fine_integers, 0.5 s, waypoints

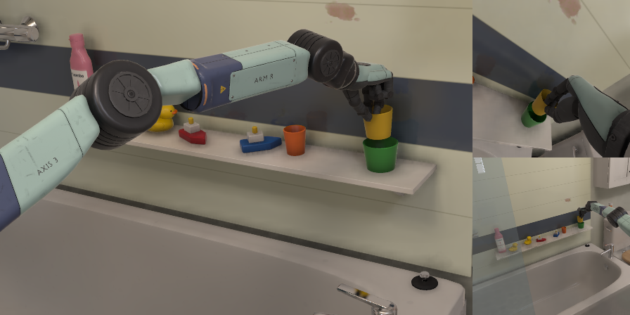R 679 -649 122, 24 -24 -94, 67 -66 34, 0, tips 15 39 124, 23 52 125, 7 54 125, -10 43 56, -22 42 51. Camera -672 -415 612, 92 2 -38, -2 -100 -9
67869,-64877,12236,25945,10828,1914,0,1489,3855,12397,2330,5182,12546,675,5427,12472,-1045,4250,5584,-2214,4204,5113

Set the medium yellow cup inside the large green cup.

67647,-65333,11563,25964,10779,1917,0,1593,4859,12054,2262,4680,12342,628,5014,12291,-1065,4269,5551,-2174,4209,5126
